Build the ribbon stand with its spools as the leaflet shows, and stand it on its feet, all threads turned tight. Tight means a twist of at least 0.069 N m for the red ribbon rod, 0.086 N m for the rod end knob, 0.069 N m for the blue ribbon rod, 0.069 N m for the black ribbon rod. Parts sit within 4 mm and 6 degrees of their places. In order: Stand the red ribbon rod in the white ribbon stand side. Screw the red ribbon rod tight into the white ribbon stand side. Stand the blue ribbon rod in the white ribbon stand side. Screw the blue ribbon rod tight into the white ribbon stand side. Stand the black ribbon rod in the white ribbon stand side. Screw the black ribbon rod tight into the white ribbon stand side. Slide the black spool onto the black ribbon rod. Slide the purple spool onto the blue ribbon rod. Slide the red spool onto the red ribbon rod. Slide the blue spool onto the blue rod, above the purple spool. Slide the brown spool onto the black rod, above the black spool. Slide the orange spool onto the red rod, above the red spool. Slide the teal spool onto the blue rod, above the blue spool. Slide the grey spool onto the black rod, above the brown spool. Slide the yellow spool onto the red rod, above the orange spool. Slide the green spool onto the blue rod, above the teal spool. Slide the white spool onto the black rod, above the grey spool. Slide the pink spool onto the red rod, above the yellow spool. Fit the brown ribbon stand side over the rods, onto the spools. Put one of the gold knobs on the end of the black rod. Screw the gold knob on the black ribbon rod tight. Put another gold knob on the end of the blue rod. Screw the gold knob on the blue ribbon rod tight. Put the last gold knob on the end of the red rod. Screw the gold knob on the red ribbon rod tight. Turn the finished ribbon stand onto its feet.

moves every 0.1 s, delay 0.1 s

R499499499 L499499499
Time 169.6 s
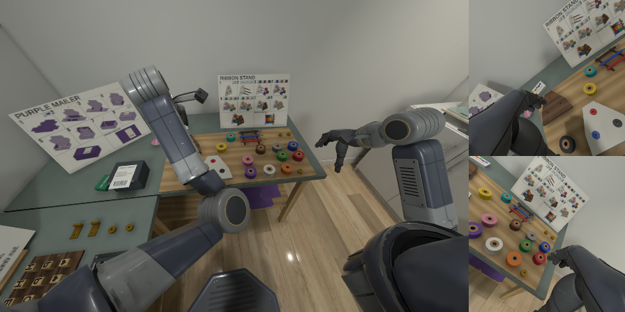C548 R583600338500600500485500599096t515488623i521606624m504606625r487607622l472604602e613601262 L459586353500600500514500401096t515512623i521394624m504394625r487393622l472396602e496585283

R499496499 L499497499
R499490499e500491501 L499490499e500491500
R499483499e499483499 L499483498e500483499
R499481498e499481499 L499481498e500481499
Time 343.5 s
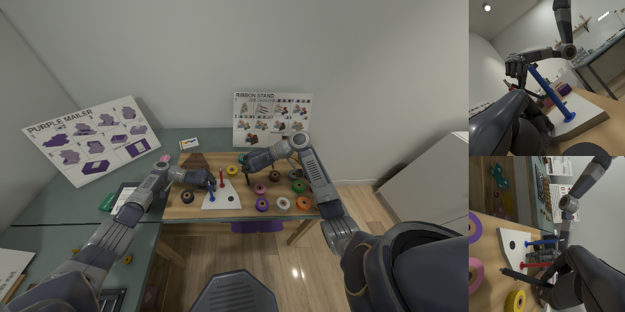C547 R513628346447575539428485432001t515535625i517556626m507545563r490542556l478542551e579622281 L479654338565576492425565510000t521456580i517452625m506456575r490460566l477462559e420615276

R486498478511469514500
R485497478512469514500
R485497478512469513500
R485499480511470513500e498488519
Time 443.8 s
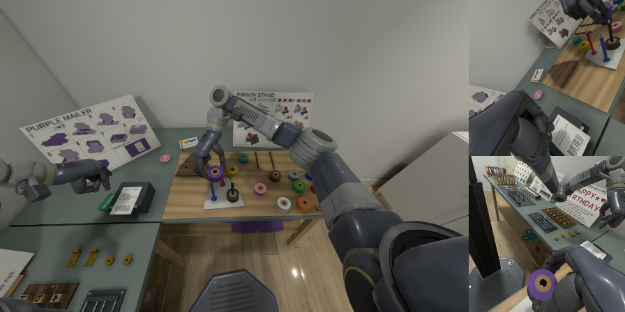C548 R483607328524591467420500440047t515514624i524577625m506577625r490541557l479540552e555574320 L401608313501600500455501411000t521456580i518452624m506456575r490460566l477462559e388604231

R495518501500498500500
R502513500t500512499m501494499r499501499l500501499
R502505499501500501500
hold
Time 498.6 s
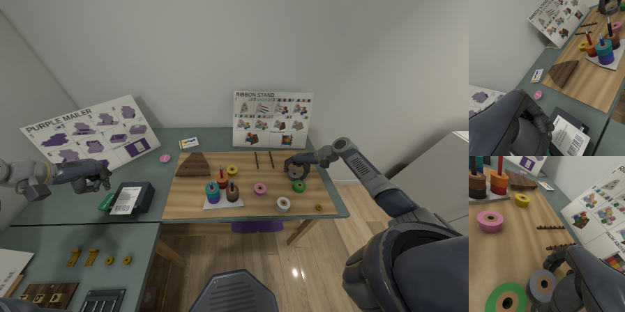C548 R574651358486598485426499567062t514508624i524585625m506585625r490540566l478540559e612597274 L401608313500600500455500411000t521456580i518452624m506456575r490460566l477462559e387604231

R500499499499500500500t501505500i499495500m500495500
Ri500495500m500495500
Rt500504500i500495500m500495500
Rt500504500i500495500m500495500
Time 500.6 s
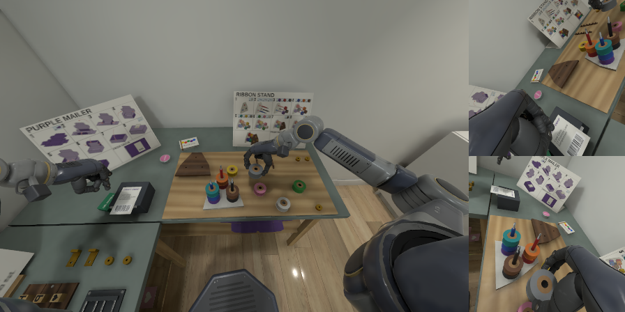C548 R520616337488598483417500556047t515514625i524576625m507576626r491541557l479541552e611581289 L401608313500600500455500411000t521456580i518452624m506456575r490460566l477462559e387604231

R456484482500497501500e478487528
R470495487500498501500t501513498i499494499r500501499l500501499e483496518
R485506493
R496507497
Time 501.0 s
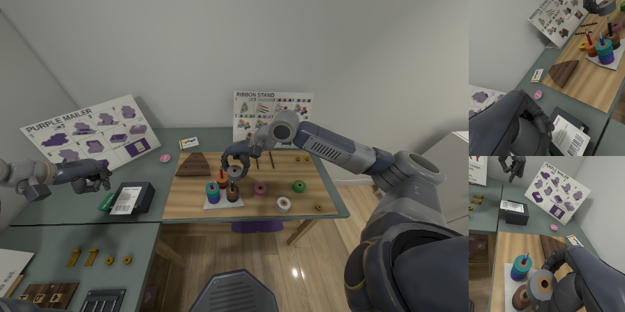C548 R502610331489598482415500553047t515514625i524576625m507576626r490542556l478542551e602576300 L401608313501600500455500411000t521456580i518452624m506456575r490460566l477462559e387604231

hold
R501500499
hold
R501501499
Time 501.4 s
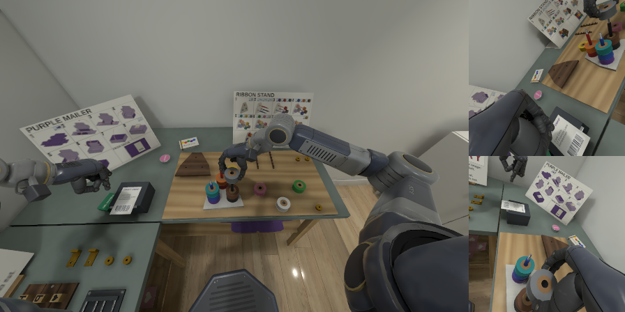C548 R500612330489598482415500553047t515514624i524576625m507577626r490542556l478542551e601577301 L401608313500600500455500411000t521456580i518452624m506456575r490460566l477462559e387604231

R501506499502499499500
R501512498503500499500
R501515498
R501515499
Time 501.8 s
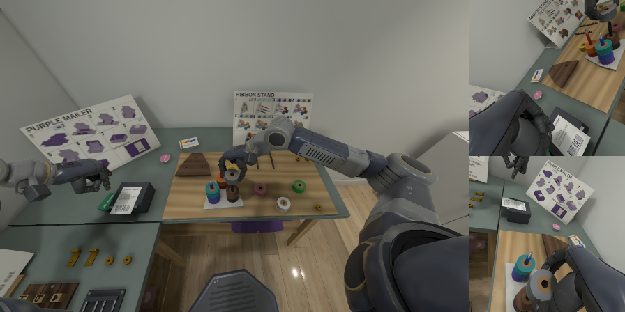C548 R500615330490598484415500553047t516514624i524576625m507577626r490542556l478542551e601578300 L401608313501600500455501411000t521456580i518452624m506456575r490460566l477462559e387604231

R501512499
R500509499
R500505499
hold
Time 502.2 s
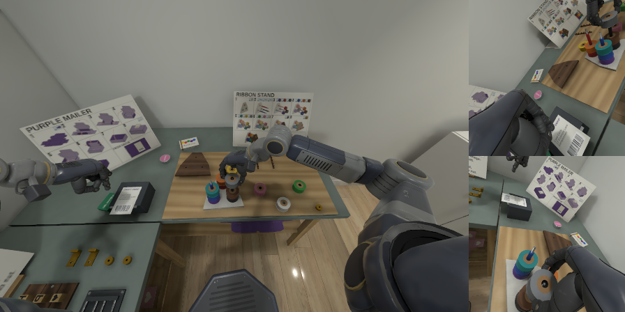C548 R500621330490598485415499553047t516514624i524576625m507577626r490542556l478542551e601582299 L401608313501600500455501411000t521456580i518452624m506456575r490460566l477462559e387604231

hold
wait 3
R502499499
hold
hold
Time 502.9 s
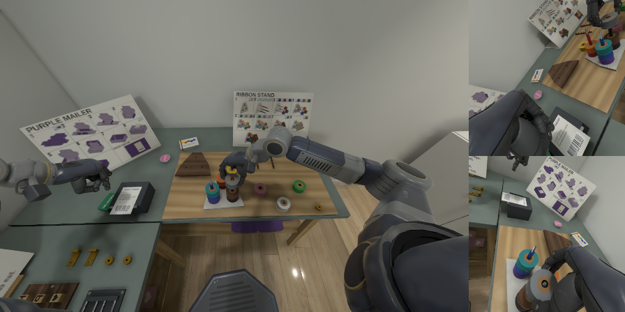C548 R500621330490598485415499553047t516514624i524576625m507577626r490542556l478542551e601582299 L401608313501600500455501411000t521456580i518452624m506456575r490460566l477462559e387604231

R501500499
hold
R501501499
R501509499e500502499
R501518499e499505498
R501523499
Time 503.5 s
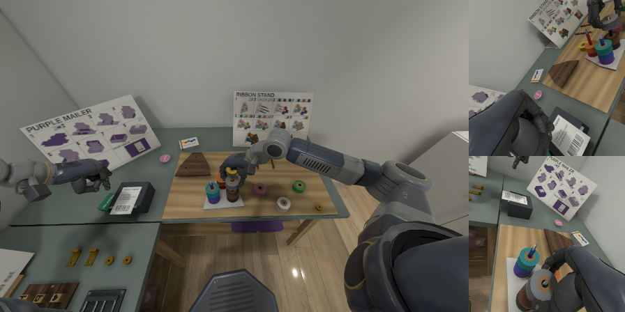C548 R501624330490598485415499553047t516514624i524576625m507577626r490542556l478542551e602583298 L401608313501600500455501411000t521456580i518452624m506456575r490460566l477462559e387604231

R501523499
R501518499
R501512499
hold
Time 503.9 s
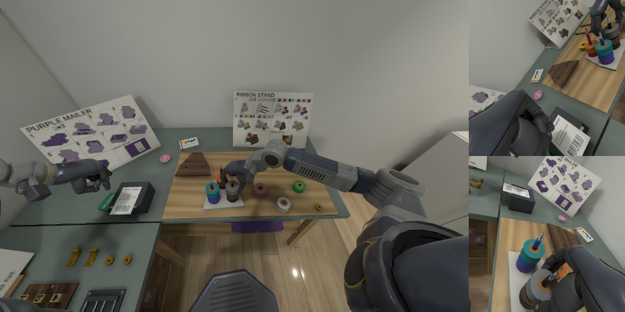C548 R501633330490598485415499553047t516514624i524576625m507577626r490542556l478542551e601587296 L401608313501600500455501411000t521456580i518452624m506456575r490460566l477462559e387604231

R500501499
hold
hold
Rt500509499i499495499m500495498
R501499499t500503500i500498500m500498500
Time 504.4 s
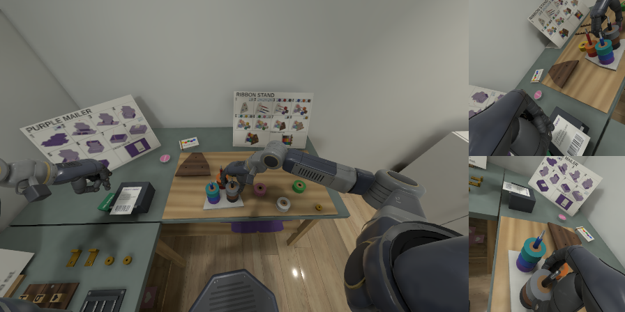C548 R500634330490598485415499553047t516514624i524576625m507577626r490542556l478542551e601588296 L401608313501600500455501411000t521456580i518452624m506456575r490460566l477462559e387604231

Rt500499500i500501500m500501500
R501497499t500498500i500502500m500502500
R501486499t500497500i500503500m500503500
R501471501t500496500i500504500m500504500
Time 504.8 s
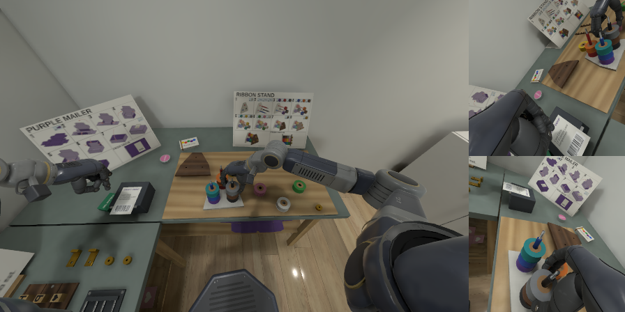C548 R501634330490598485415499553051t516512624i524578625m507578626r490542556l478542551e601588296 L401608313501600500455501411000t521456580i518452624m506456575r490460566l477462559e387604231

R500457507t500496500i500507500m500507500r500500503l501498503e498475513
R500451517r500499503l501497504e495472516
R500467536499500500500r500498507l500499504e486482518
R499490552m500501500r500500504l501498503e479493519
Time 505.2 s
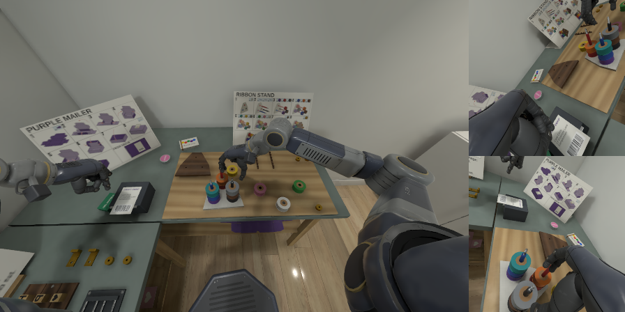C548 R500615336490598485415499553062t516508624i524585625m507585626r490542559l479540554e601579301 L401608313500600500455501411000t521456580i518452624m506456575r490460566l477462559e387604231

R500509557499499501500t499500500r500499503l501498503e476502517
R501520552499499501500r500500502l501499503
R501527537r500500502l500500502
R501532522r500500502
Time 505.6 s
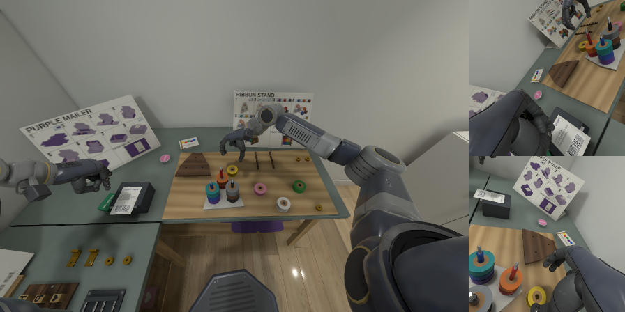C548 R500619357489598482415500552063t515508624i524585625m507586626r490540563l479538557e591579308 L401608313500600500455500411000t521456580i518452624m506456575r490460566l477462559e387604231

R501535511r500500502l500500501
R501535505l500500501e493515498
R501531502500501500500e495512498
R501524500
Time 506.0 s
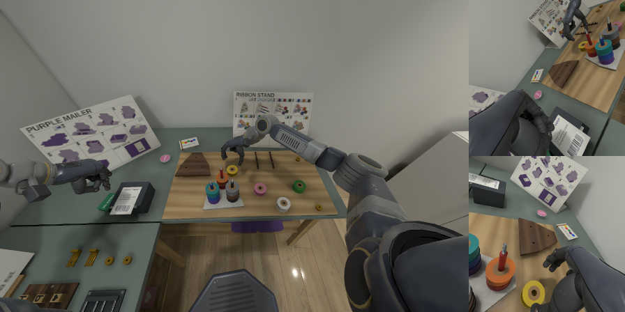C548 R500633364489598482415500552063t515508624i524585625m507586626r490541565l479539559e586586308 L401608313501600500455501411000t521456580i518452624m506456575r490460566l477462559e387604231

R501514499
hold
hold
hold
R500511500
